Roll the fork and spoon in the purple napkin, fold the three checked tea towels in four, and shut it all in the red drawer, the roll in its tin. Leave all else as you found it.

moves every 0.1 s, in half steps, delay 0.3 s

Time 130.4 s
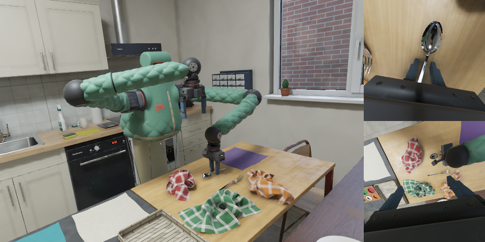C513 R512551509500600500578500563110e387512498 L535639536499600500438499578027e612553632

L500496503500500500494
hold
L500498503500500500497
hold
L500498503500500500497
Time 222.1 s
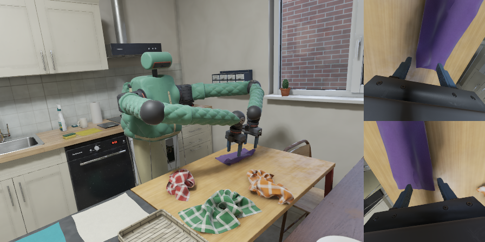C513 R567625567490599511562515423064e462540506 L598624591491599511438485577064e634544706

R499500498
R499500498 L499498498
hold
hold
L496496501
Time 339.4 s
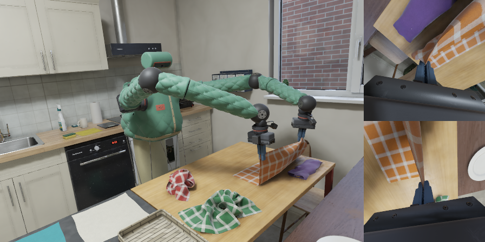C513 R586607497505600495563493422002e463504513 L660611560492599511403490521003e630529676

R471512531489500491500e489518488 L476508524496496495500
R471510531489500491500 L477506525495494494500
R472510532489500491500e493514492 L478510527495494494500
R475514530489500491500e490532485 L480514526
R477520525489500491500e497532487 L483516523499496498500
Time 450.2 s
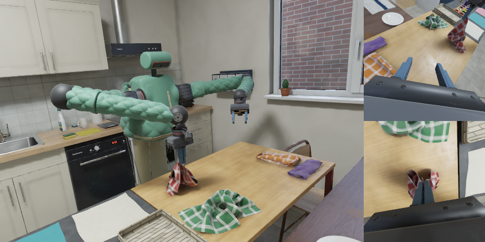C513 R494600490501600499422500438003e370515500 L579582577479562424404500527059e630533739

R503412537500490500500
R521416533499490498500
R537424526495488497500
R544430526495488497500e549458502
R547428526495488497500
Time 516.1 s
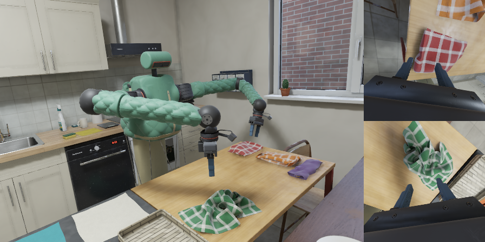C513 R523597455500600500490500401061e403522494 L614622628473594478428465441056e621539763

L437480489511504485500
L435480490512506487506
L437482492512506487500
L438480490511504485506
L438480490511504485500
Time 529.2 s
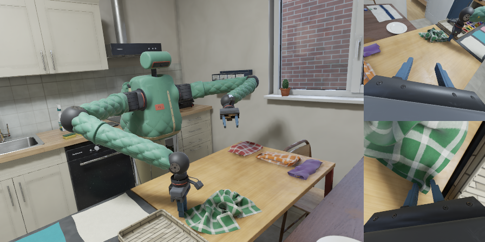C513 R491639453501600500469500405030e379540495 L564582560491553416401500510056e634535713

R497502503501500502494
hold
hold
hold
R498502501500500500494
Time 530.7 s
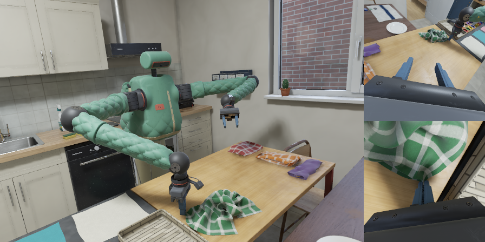C513 R491639453500600500470500405002e379540495 L564582560491553416401500510056e634535713

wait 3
R500490503
R500484503
R501474502
R503466503
R504454505
R505446503
R505444503501502502500
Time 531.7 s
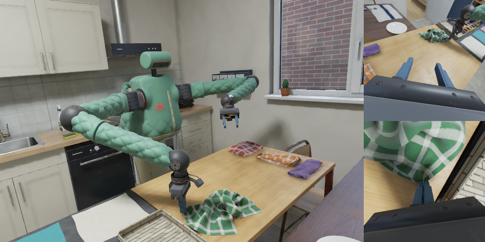C513 R492637453500600500470500405002e379539495 L563582559491553416401500510056e634535713

R510442502501504502500
R521432503500514500500e529478496
R535420501497526497500e534470497
R542416503497532497500e540468497
R542416503497534497500
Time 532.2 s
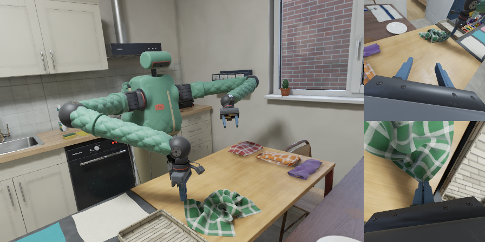C513 R494622453500600500467500405002e378534496 L563582560491553416401500510056e634535713

R542416503497534497500
R542414503499534496500
R540416503499532496500
R541416501497534497500e548466500
R542418503497534497500e554464501
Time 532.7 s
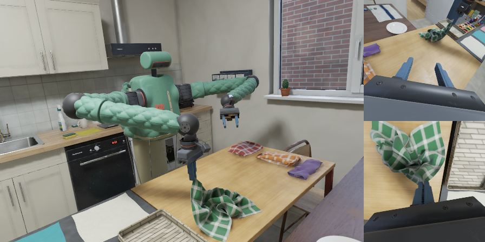C513 R505600453502600498441500419002e384525496 L564582560491553416401500510056e634535713

R542414503497534497500e552466502
R541418501497532497500e551470503
R541416504496534495500
R533420516498534494500
R525428529499534493500
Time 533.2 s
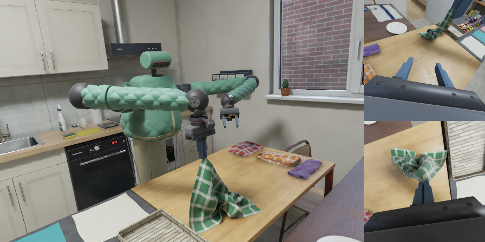C513 R516578453504600495419501441002e392515496 L564582560491553416401500510056e634535713

R521430533501534492500
R519430534501534492500
R521432533501534492500e526468509
R522432534499534493500
R522430534499534493500
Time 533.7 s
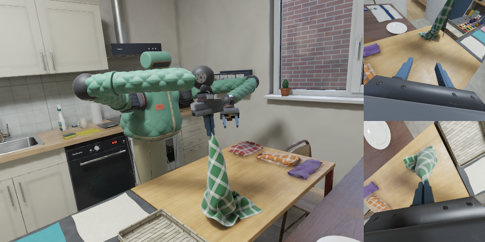C513 R525559458509599492405506470002e397506498 L564582560491553416401500510056e634535713

R522430534501534492500
R522428534501534492500
R519432534501534492500
R519428534501536492500
R521430533499536493500
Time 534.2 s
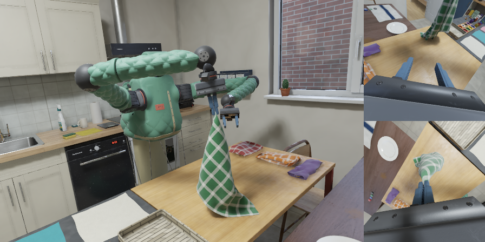C513 R531542466512599488401512498002e400497501 L564582560491553416401500510056e634535713

R521430533499534493500e536462517
R521430533499534493500e534462518
R519428534499534490500e534464518
R519432534501534492500
R516442534502530493500
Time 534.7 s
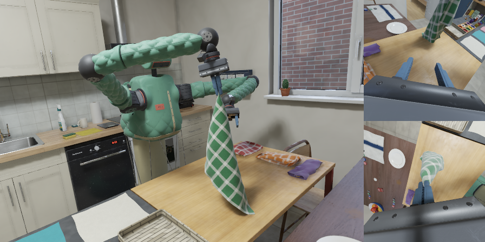C513 R537523475515597483407520532002e404487505 L564582560491553416401500510056e634535713

R515452535503526495500
R512458535503524495500
R513458536503524495500
R512456538505526493500
R510456536506526495500
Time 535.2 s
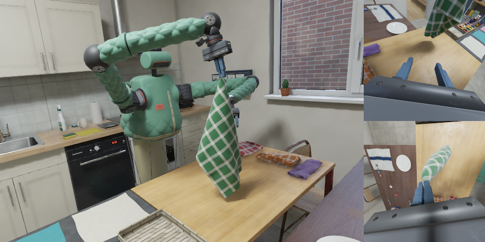C513 R543508484516597480421525557002e409477510 L564582560491553416401500510056e634535713

R509462532505522496500
R507470526503516497500
R503476519502512496500
R501482513500510497500
R498490507
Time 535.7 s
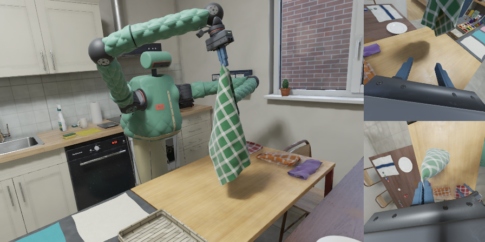C513 R547498492516597480436525572002e413470515 L564582560491553416401500510056e634535713

hold
hold
hold
hold
R494498500
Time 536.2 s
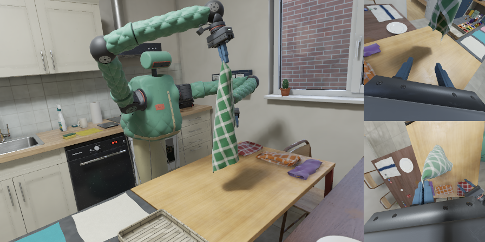C513 R548495495516597480441526577002e415468516 L564582560491553416401500510056e634535713

R492498497
hold
hold
hold
hold
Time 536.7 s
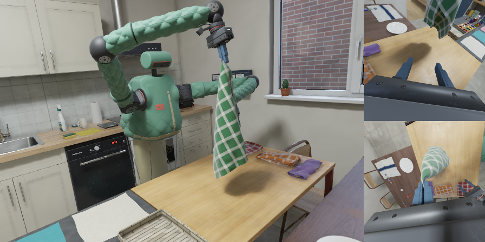C513 R547495495516597480441526577002e414468516 L564582560491553416401500510056e634535713

hold
hold
hold
hold
hold
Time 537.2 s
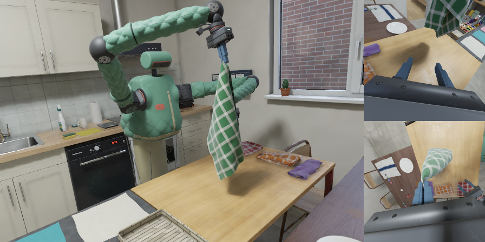C513 R547495495516597480441526577002e414468516 L564582560491553416401500510056e634535713

hold
hold
hold
hold
hold
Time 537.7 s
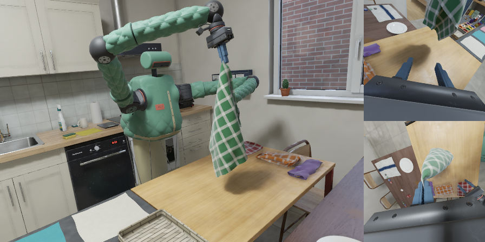C513 R547495495516597480441526577002e414468516 L564582560491553416401500510056e634535713

hold
hold
hold
hold
hold
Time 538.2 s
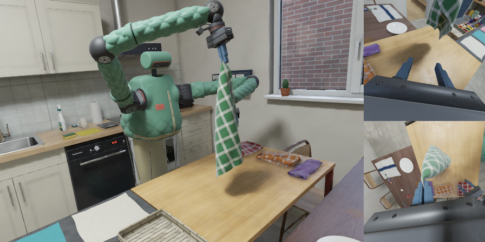C513 R547495495516597480441526577002e414468516 L564582560491553416401500510056e634535713

hold
hold
hold
hold
hold
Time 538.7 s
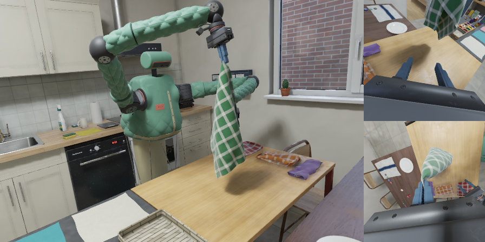C513 R547495495516597480441526577002e414468516 L564582560491553416401500510056e634535713

hold
hold
hold
hold
hold
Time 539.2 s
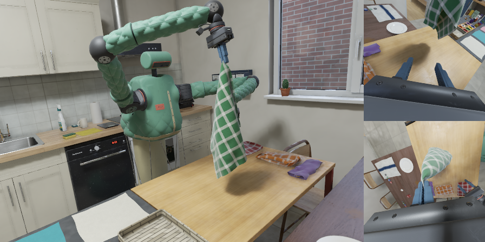C513 R547495495516597480441526577002e414468516 L564582560491553416401500510056e634535713

hold
hold
hold
hold
hold
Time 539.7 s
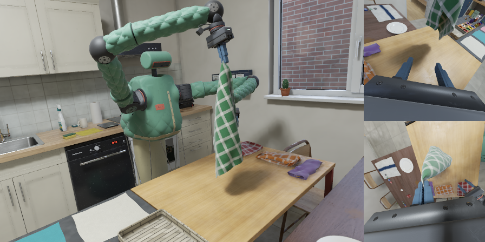C513 R547495495516597480441526577002e414468516 L564582560491553416401500510056e634535713

hold
hold
hold
hold
hold
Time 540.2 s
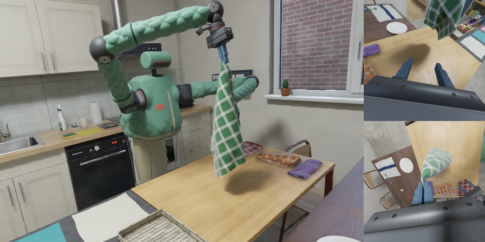C513 R547495495516597480441526577002e414468516 L564582560491553416401500510056e634535713

hold
hold
hold
hold
hold
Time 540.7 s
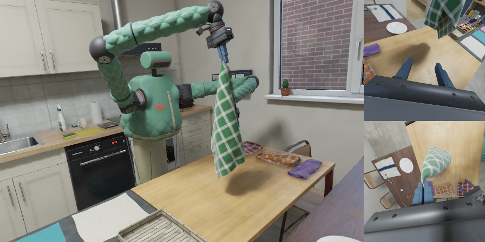C513 R547495495516597480441526577002e414468516 L564582560491553416401500510056e634535713

hold
hold
hold
hold
hold
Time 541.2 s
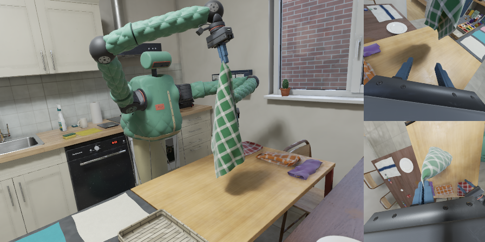C513 R547495495516597480441526577002e414468516 L564582560491553416401500510056e634535713

hold
R496496501502504499500 L493498492497498500500
R496494501502506499500 L488500484494498500500
R494494500502508499500 L485502476492498499500
R496494498502508499500 L483500472489496499500
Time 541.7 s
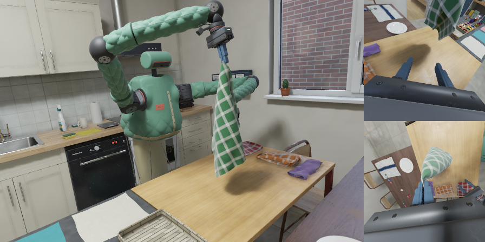C513 R547495495516597480442526577002e414468516 L564582560491553415401500510056e634535713

R496492501503510497500 L478500463486496499500
R497490503502512496500e517498504 L475502456484494500500
R496490501502514496500e515496505 L475504453482494500500
R496490501503516497500 L473502452482494500500
R496492501503516497500 L473502451482494500500e493558440
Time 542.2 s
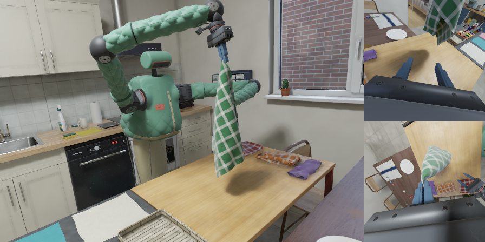C513 R547494495516597480448525582002e414467516 L560583552494544411400500507056e634543705

R496492501502514496500 L473502451482494500500
R496492501502514496500 L473504454482494500500
R496492501503514497500 L473504454482494500500
R496490501503514497500 L473502454482494497500
R497490503502514496500 L476502455483494499500e478562445
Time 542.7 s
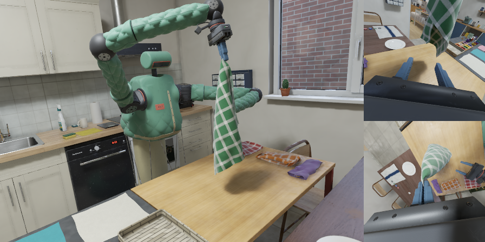C513 R547492495516597480461525588002e414465518 L553585538499529404400500501056e633558690

R497492503502512496500 L478502460484494500500e479554452
R497492503503510497500 L481502469486496499500e481544461
R497492503502508499500 L485500476489498499500
R498492504502506499500 L490498485493498501500
L493496492
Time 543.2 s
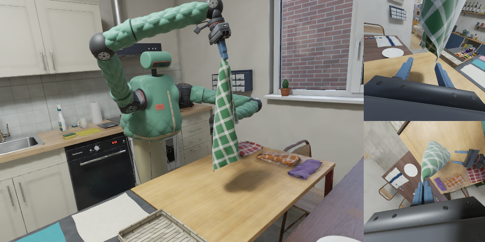C513 R547491495517597480472524593002e414464519 L547586527504515401400500496056e628574677

R498496504500502500500
hold
hold
hold
hold
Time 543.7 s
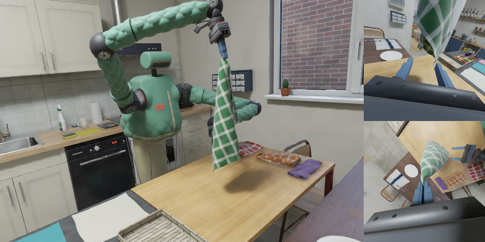C513 R547490495516597480476523594002e414464519 L546586523505510401400500495056e625579673

R500498503
hold
R500496503
hold
R498496504
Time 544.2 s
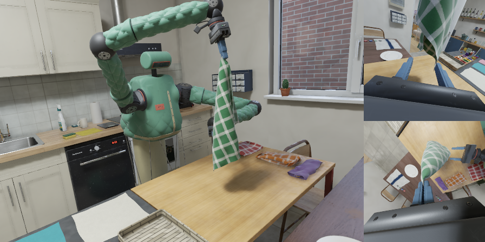C513 R547491495516597480476523594002e414464519 L546586523505511401400500495056e625579673

L498498501
hold
hold
hold
hold
hold
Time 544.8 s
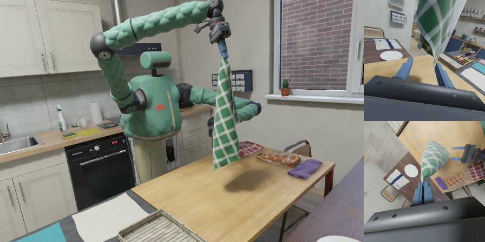C513 R547490495516597480476523594002e415464519 L546586523505511401400500495056e625579673

hold
hold
hold
hold
hold
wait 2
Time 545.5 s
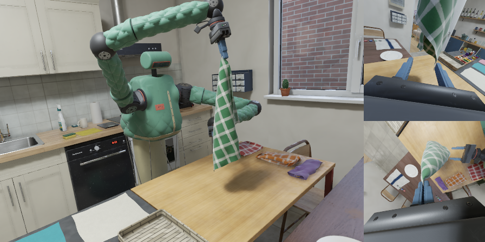C513 R547490495516597480476523594002e415464519 L546586523505511401400500495056e625579673

hold
hold
hold
hold
hold
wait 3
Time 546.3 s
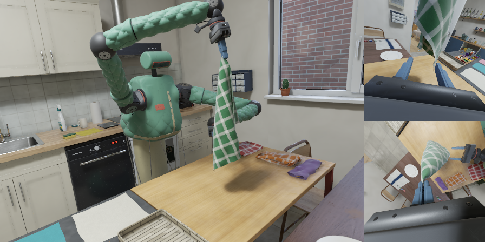C513 R547490495516597480476523594002e415464519 L546586523505511401400500495056e625579673

L503498497499502498500
L508498491497506500500
L512496484497510500500
L515496481497514500497
L520496474494518500500
L523498469493520501500e500504506
L528498468493520501500
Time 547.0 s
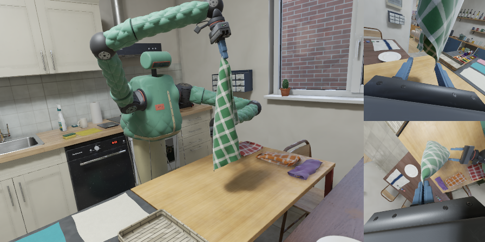C513 R547490495516597480476523594002e415464519 L547586521501509400400500499056e626579674

L525496468494520500500
L512498468
L498496467497504500497
L491496465
L492498467
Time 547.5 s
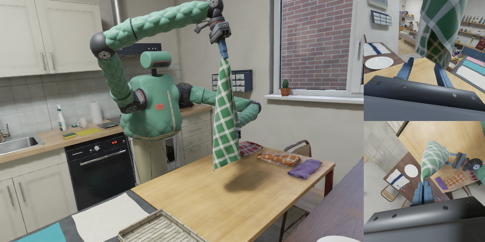C513 R548490495516597480476523594002e414463519 L554587513483504401401500517053e626579676

L494496466
L492498467
L492498467e490498461
L494498468e488496460
L496496471e488500465
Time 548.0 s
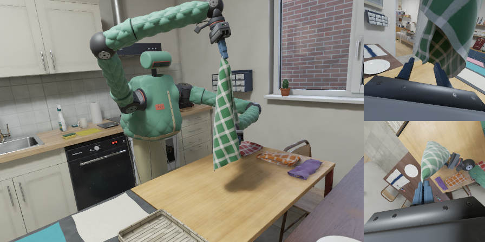C513 R547490495516597480476523594002e414463519 L553587503482503402402500518050e623581668

L493498477e488506471
L494498484e490506477
L496496490e491506481
L499496496e494506487
L500496500e495508491
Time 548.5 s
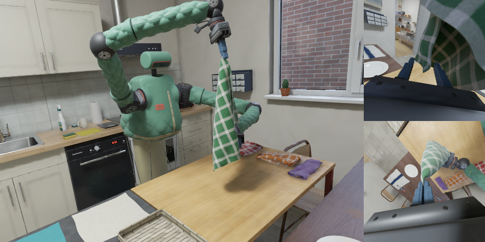C513 R547490495516597480476523594002e414463519 L552587494482503402402500518050e621580660

Le495510494
hold
L498496501500500500486
L494498500
L492498497
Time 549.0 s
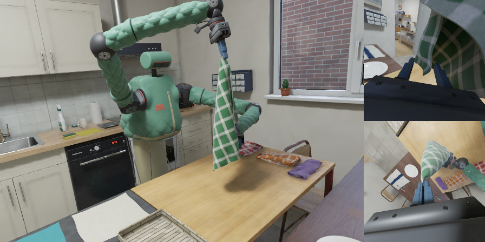C513 R547490495516597480476523594002e414463519 L552587493482503402402500518050e621580658

hold
L497496500
L498496501500500500464
hold
L500496503
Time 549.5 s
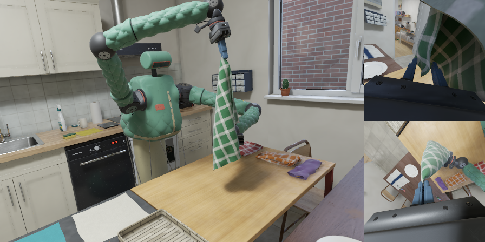C513 R547490495516597480476523594002e414463519 L551587492482503402402500518036e620581657

hold
hold
hold
hold
hold
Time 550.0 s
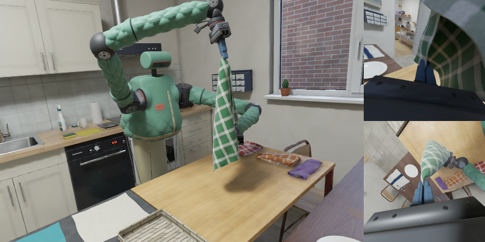C513 R547490495516597480476523594002e414463519 L551587492482503402402500518002e620580657

hold
hold
L498494504
hold
hold
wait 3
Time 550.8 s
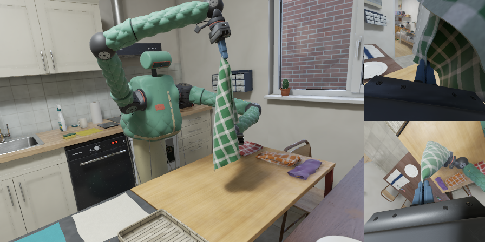C513 R547490495516597480476523594002e414463519 L551587492482503402402500518002e620580657

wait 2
Le490524495
Le485544498
Le479560500
Le476566500
Le473566500
Le473564500
L498496501e469564498
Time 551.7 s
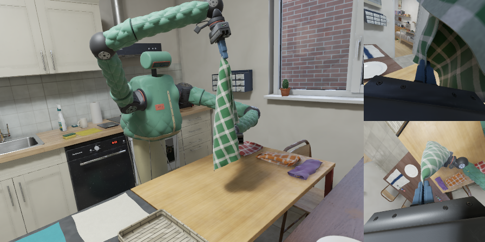C513 R547490495516597480476523594002e414463519 L550587492482503402402500518002e618587658

Le468562496
Le468558496
Le465558496
Le462560496
Le461558495
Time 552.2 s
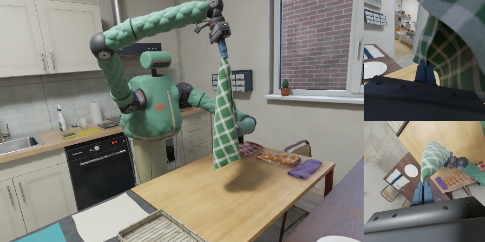C513 R547490495516597480476523594002e414463519 L551587492481503402402500519002e612603660

R494498505500496500500 L499498508502500499500e477534499
R487498506500490503500 L500496516505502496500e504498505
R481498509498486504500 L503494524506504495500
R477498510500482506500 L504492531509504495500
R470498511500476506500 L503492540513506494500
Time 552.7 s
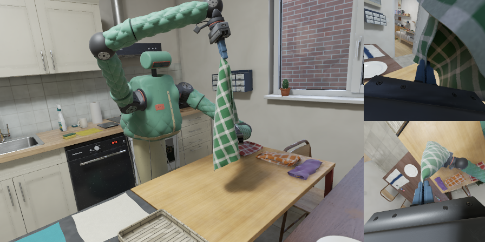C513 R547491495516597481474523594002e414464519 L551587493481504402402501519002e604617660

R461500513499470508500 L505490549518508490500
R457500514499466511500 L506490556519508488500
R457500514499464511500 L508492557519508488500
R458502516499464511500 L506490556518508490500
R459504514501464510500 L506490556518508490500
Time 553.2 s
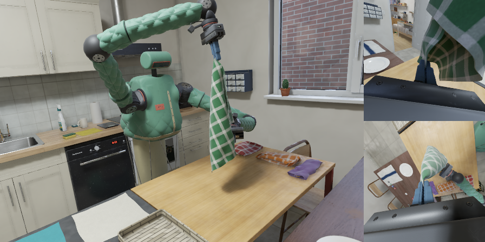C513 R540491497515597483456522587002e408466517 L552586501478515404403504523002e614604667

R459506514502464509500 L505488557520508490500
R458506513501464507500 L503488555520508490500
R457508514501464507500e484518490 L503488555519508488500e525414526
R457508514502464509500 L503488555519508488500
R458508516502464509500 L503486555519510488500
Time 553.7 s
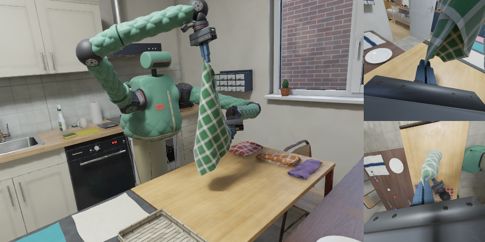C513 R529493500511599487428517567002e400470515 L554584516474533409405509530002e626582677

R459514514502464509500 L503486555519510488500
R461518516501464507500 L503486555518508490500
R461518516502464506500 L502486554518508490500
R459516517504464507500 L502484554519508488500
R459516517504464507500 L502482554519508488500
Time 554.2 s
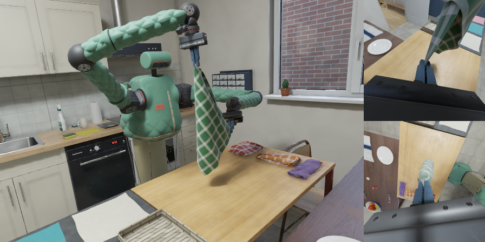C513 R517497504507599492407509536002e391474512 L556580532472552419409513540002e632562685

R459520517502462506500 L502484554519508488500
R462524517504462505500e485526489 L499484554519508491500
R465526518504464505500 L500484551518506490500
R465528520504464505500 L502482551519508488500
R463528519504466505500 L500484551519508488500e502468506
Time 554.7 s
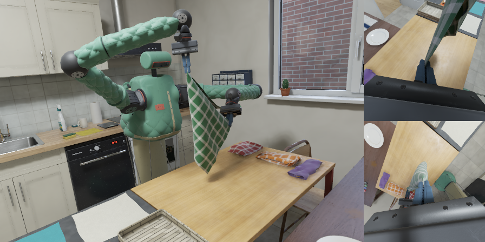C513 R507503508503600497400503503002e384481510 L557577546473567431414515549002e634551693

R463528519505464506500 L500482551519508488500e501468507
R465530520505464506500 L500482551518508490500e500472506
R467536521505464503500 L498482549520508490500
R469538522507464502500 L497484548519506488500
R470538524507464502500 L496482546518508490500
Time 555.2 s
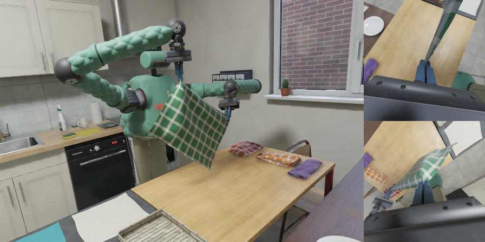C513 R497511512499600501405500470002e376488508 L557573559476580446419514557002e634541697

R470538524507464502500 L497482548518508490500
R470540524507462502500 L495480549519508488500
R469538525505462503500 L495480549519508488500
R469538522504464502500 L494482548518508490500
R471540525506464500500e488528495 L496482546518508490500e493474492
